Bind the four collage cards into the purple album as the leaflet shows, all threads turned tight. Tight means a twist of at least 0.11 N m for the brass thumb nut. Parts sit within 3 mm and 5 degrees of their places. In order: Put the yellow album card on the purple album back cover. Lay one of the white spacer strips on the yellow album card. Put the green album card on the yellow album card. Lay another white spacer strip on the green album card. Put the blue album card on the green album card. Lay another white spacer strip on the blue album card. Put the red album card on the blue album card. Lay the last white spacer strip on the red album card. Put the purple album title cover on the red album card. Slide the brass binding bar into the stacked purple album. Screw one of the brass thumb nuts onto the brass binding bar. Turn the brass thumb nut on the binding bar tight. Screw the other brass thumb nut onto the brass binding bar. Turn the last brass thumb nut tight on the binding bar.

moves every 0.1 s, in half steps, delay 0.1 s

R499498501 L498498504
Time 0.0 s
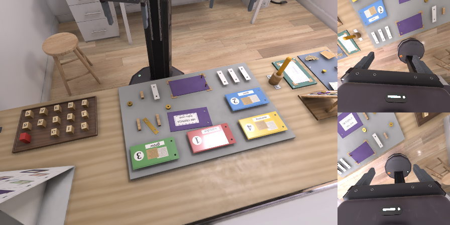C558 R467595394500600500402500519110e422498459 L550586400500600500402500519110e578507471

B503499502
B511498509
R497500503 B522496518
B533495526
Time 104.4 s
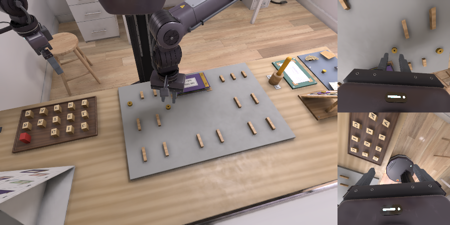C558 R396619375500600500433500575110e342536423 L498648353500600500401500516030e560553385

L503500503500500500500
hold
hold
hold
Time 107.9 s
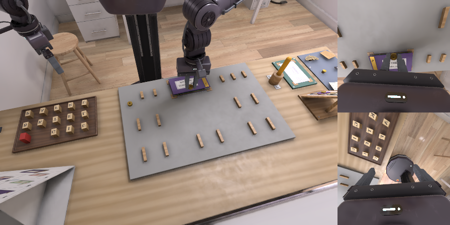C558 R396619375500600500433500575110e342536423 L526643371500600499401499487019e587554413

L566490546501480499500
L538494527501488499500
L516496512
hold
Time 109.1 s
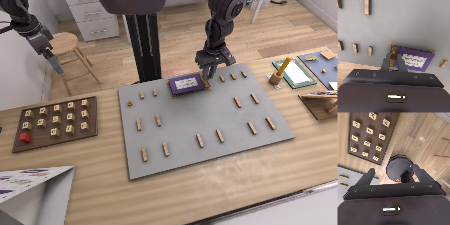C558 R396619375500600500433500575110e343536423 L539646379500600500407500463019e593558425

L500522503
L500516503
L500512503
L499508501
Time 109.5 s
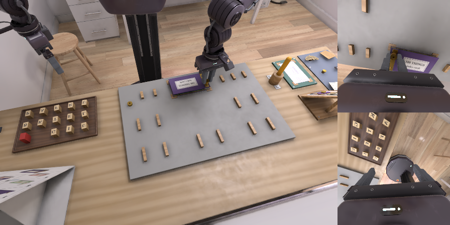C558 R396619375500600500433500575110e343536423 L539650379500600500407500463019e592559424

L500506503
L501502501e497492494
L501502501
hold
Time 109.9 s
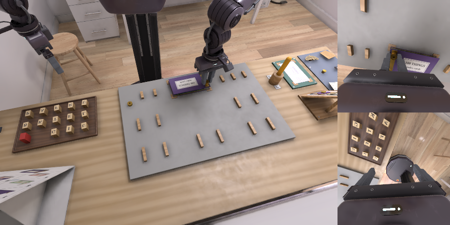C558 R396619375500600500433500575110e343535423 L538651379500600500407500463018e592558423

hold
L501502501500548500500
L501502501500596500500
L501502501500614500500
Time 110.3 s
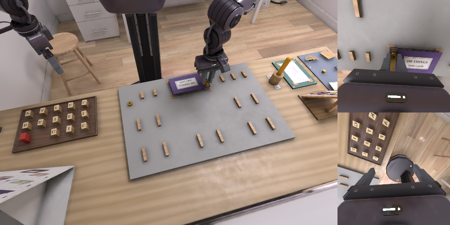C558 R396619375500600500433500575110e343535423 L539651379500600500400500497018e592558423

L501502501500618500500e499492496
L500502500499618499500
L500502500499618499500
L500502500500618500500
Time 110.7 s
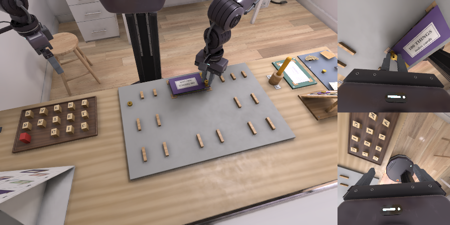C558 R396619375500600500433500575110e343535423 L539651379500600500434500575018e592557423

L500500500500618500500
L499500501500618500500e499490496
L499500501500618500500
L499500501500616500500
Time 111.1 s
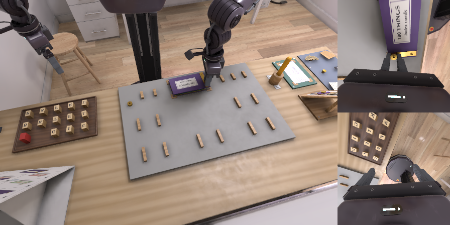C558 R396619375500600500433500575110e343535423 L539651379500600500517500599018e592556422

L499500501500616500500
L499500501500616500500e499490496
L499500501500616500500
L499500501500616500500
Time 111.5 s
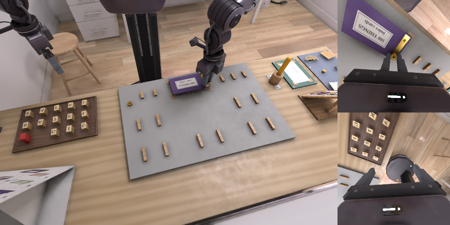C558 R396619375500600500433500575110e343535423 L539651379500600500587500550018e592555422

L499500501499618501500
L498500504499618501500e496492498
L498500504500616500500
L498500504500616500500
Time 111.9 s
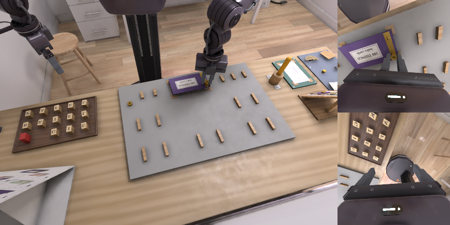C558 R396619375500600500433500575110e343536424 L539651379500600500593500464018e591554422

L500500503500616500500
L500500503500616500500e497492494
L500500503500616500500
L500500503500616500500e500508497
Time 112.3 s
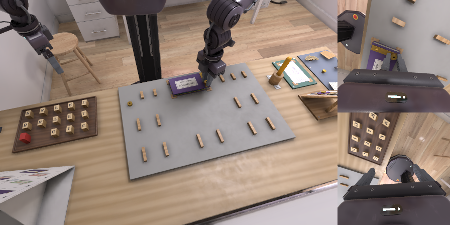C558 R396619375500600500433500575110e343536424 L538651379500600500542500409018e591554422

L500500503500616500500
L500500503500616500500
L500500503500608500512e499492496
L500500503500568500500
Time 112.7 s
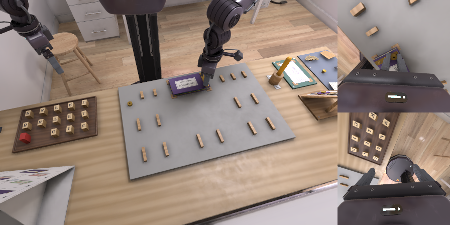C558 R396619375500600500433500575110e343536423 L538651379500600500449500414018e591554422

hold
hold
hold
hold
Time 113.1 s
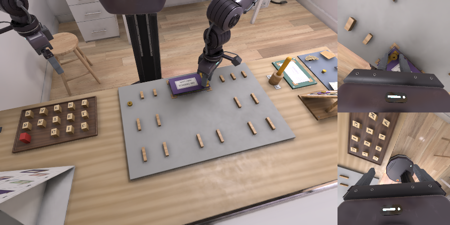C558 R396619375500600500433500575110e343536423 L538651379500600500441500420030e591554422

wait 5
L499498501
hold
hold
hold
L500500503499452501500
L501500501499404501500
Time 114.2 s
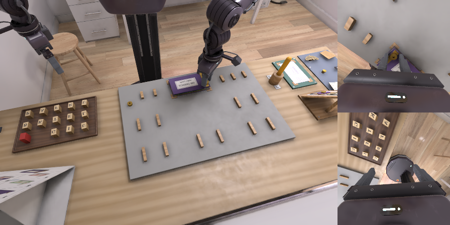C558 R396619375500600500433500575110e343536423 L538651379500600500453500412030e591554422

L501500501500386500500e499500496
L500498500500384500500
L499498501500384500500
L500500503500384500500
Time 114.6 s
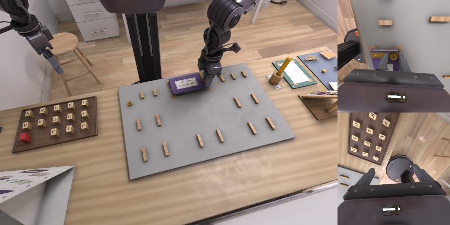C558 R396619375500600500433500575110e343535423 L538651379500600500537500407030e592555422

L500500503500384500500
L501498501500384500500e499502499
L501498501500384500500
L499498501500384500500
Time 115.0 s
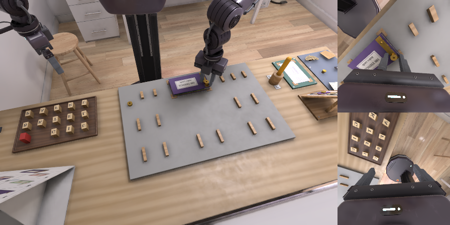C558 R396619375500600500433500575110e343536423 L539651379500600500591500459030e592556422

L499498501500384500500e497498494
L501500501500384500500
L500498503499384501500
L500500503499384501500
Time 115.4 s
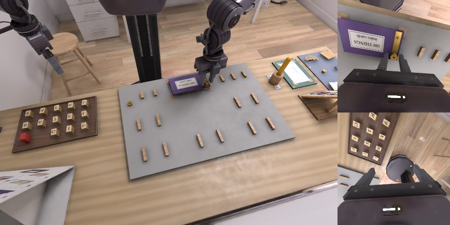C558 R396619375500600500433500575110e343536424 L538651379500600500584500554030e592557423

L500500503500384500500e497500494
L500498500500382500500
L500498500500384500500
L500500503501384501500e499500496
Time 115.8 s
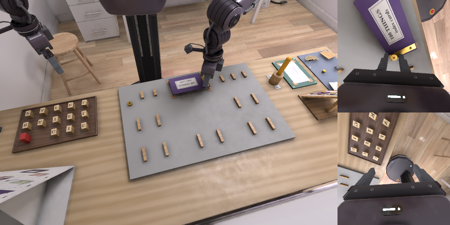C558 R396619375500600500433500575110e343536423 L538651379500600499522501598030e592558423

L500500503501384501500
L501498501500384500500
L500498503500384500500
L499498501500384500500e500500497
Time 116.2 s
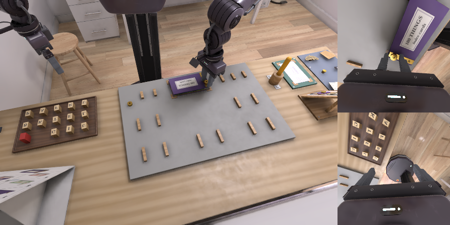C558 R396619375500600501433499575110e343535423 L538651379500600500431500572030e592559423

L499500501500384500500
L499500501500384500500
L500500503499384501500
Re504498499 L500498503499392501484e500500500
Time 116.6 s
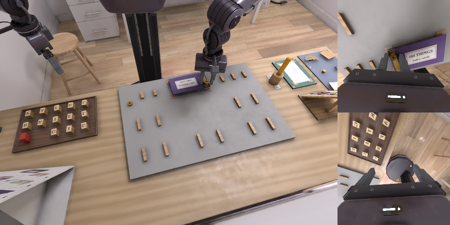C558 R396619375500600500433500575110e343535423 L538651379500600500400500504030e592559423

L500498503500432500500
hold
hold
hold
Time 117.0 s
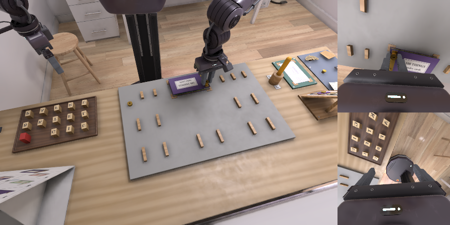C558 R396619375500600500433500575110e343535423 L538651379500600500407500463019e592559423

hold
L501500501500508500500
L501500501500548500500
L500500503500592500500
L499500501500614500500
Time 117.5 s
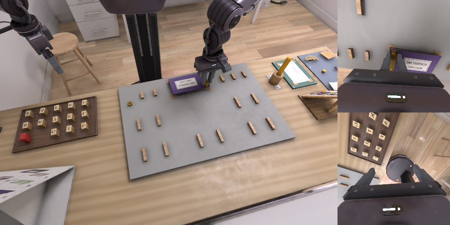C558 R396619375500600500433500575110e343535423 L538651379500600500401500488019e592560423

L499500501500616500500e497492494
L499498501500616500500
L499498501499618499500
L499498501499618499500
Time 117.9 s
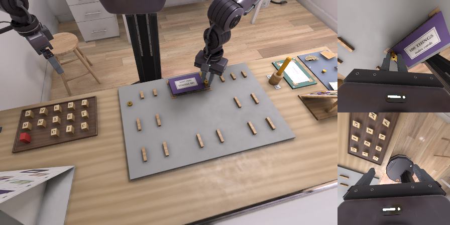C558 R396619375500600500433500575110e343535423 L538651379500600500427500569019e592559423

L499498501500616500500e499490496
L500500503500616500500
L500500503499616499500
L501498501499618499500
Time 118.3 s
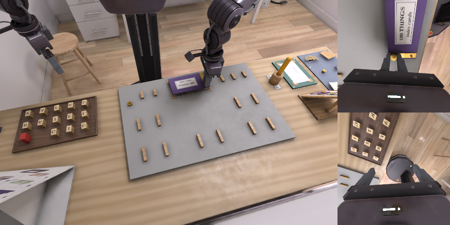C558 R396619375500600500433500575110e343535423 L538651379500600500496500600018e592558423

L501498501500618500500
L501498501500616500500e496494496
L500498503499616499500
L500498503499618499500
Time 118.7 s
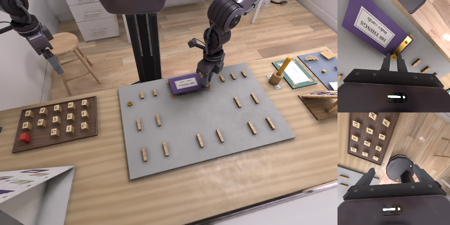C558 R396619375500600500433500575110e343536424 L538651379500600500582500557018e592557423

L499500501500618500500e496490493
L500500500500616500500
L500498500499616499500
L499498501499616499500
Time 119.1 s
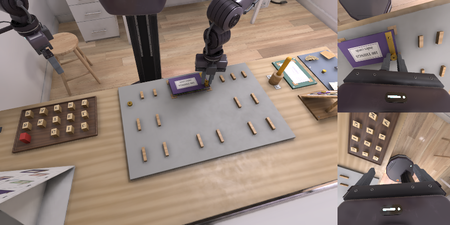C558 R396619375500600500433500574110e343536424 L538651379500600500596500473018e592556422

L500498503500616500500e499492496
L500498503500618500500
L499500501500618500500
L499500501500616500500
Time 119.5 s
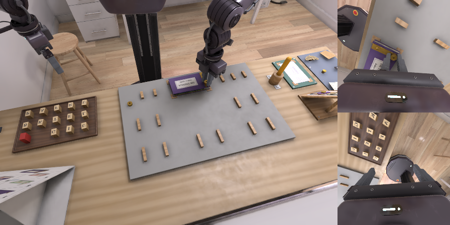C558 R396619375500600500433500575110e343535423 L539651379500600500550500413018e592555422

L499498501500616500500e497490494
L500498503500618500500
L500498503499610499512
L500498503499568499500
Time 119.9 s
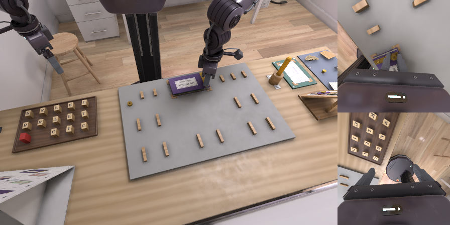C558 R396619375500600500433500575110e343535423 L538651379500600500455500411018e592554422

L500498503500524500500
hold
L499498501
hold
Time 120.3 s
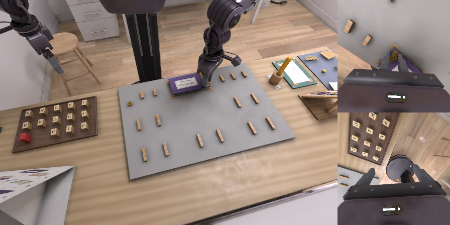C558 R396619375500600500433500575110e343535423 L538651379500600500438500422029e592554422

hold
hold
L500500503500450500500
L500500503500402500500e499498496
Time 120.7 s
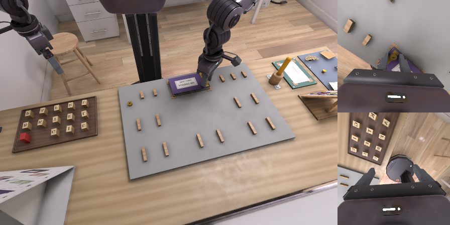C558 R396619375500600500433500575110e343535423 L538651379500600500450500413030e592555422

Re500504497 L501498501500384500500
L500498500500382500500
L500500503500382500500
L500498503499384501500e500498500
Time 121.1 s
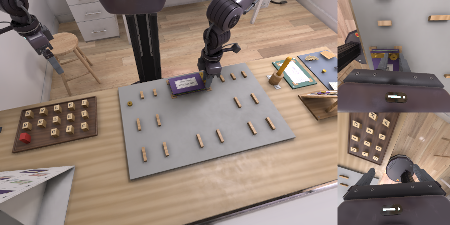C558 R396619375500600500433500575110e343535423 L538651379500600500525500403030e591555422

L500498503499384501500
L500498500500382500500
L501500501500382500500
L500500503500384500500
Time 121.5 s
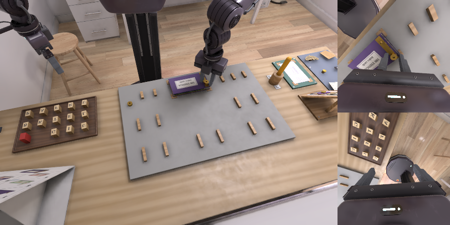C558 R396619375500600500433500575110e343535423 L538651379500600500591500458030e592556422

L499500501500384500500e500498497
L499498501500384500500
L499498501500382500500
L500498503500382500500
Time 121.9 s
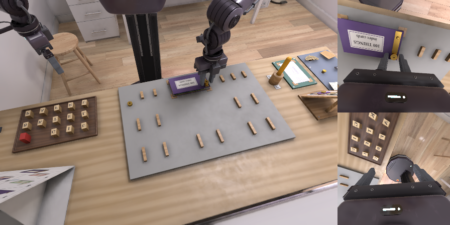C558 R396619375500600500433500575110e343535423 L538651379500600500584500554030e592557422

L501500501500384500500
L501500501500384500500e499502499
L500498503500382500500
L500496503500382500500e500498497
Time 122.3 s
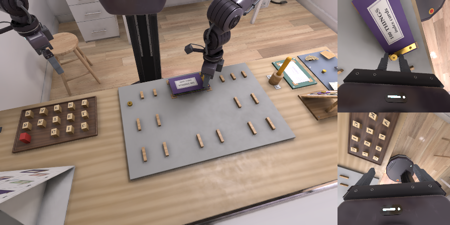C558 R396619375500600500433500575110e343537424 L538651379500600500512500599030e592558423

L500498503500384500500
L500502503500384500500
L500502503500382500500
L500498500499382501500
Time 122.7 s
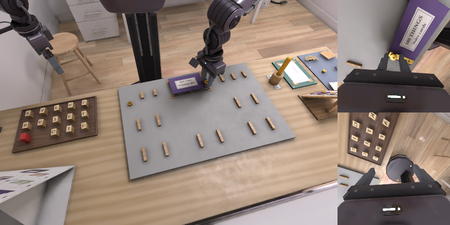C558 R396619375500600501433499575110e343535423 L538651379500600500439500579030e592558423

Re504498499 L499498501499384501500e499498499
L500498503500384500500
L499498501500382500500
L499500501501390501485
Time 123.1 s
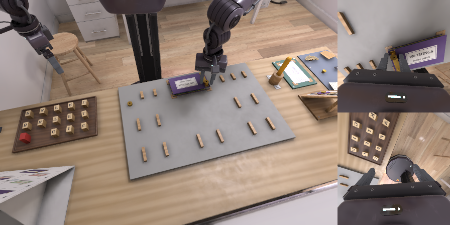C558 R396619375500600500433500575110e343535423 L538651379500600500400500491030e592559423

L501500501500432500500
L501498501500476500500
L500498503
hold
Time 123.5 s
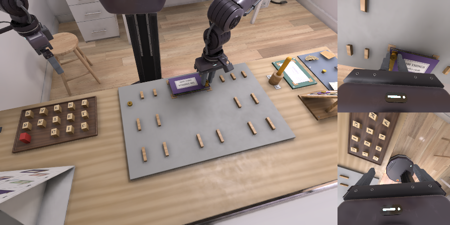C558 R396619375500600500433500575110e343535423 L538651379500600500408500462019e592560423

hold
L500498503500508500500
L500498503500550500495e499492496
Re500504497 L500498503500594500500
L499498501500612500500e499494496
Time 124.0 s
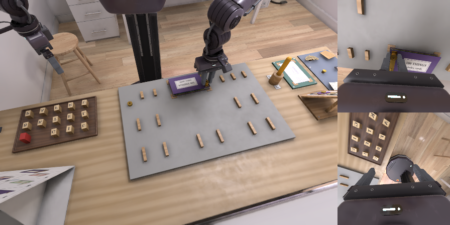C558 R396619375500600500433500575110e343535423 L538651379500600500401500487019e592559423

L499498501500616500500
L499498501499618499500
L500498503500616500500
L500498503500616500500e499490496
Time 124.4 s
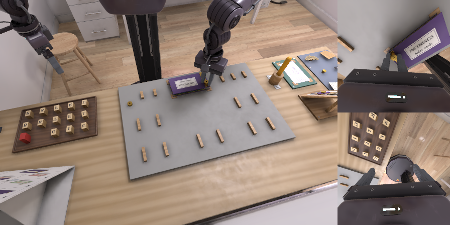C558 R396619375500600500433500575110e343536423 L538651379500600500420500559019e592559423

L500498500500618500500
L500498500500618500500
L500500503500616500500
L500498503500616500500
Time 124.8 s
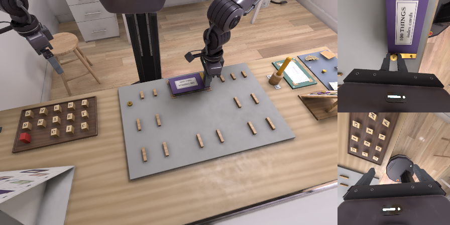C558 R396619375500600501433499575110e343535423 L538651379500600500495500600019e592558422

L500498503500618500500e500490497
L500498503499618501500
L500498503500616500500
L500498503499616499500
